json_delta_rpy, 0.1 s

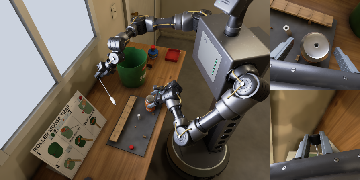R 726 -234 255, 69 -12 -72, -72 -26 -64, 25. L 414 -77 112, 62 -28 -73, -42 -91 -1, 100. Base. Camera 571 702 1158, -5 -65 -76, -98 16 -7

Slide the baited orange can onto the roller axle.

{"right": {"grip": 0.00}, "left": {"position": {"x": 1.4, "y": -0.1, "z": -1.0}}}
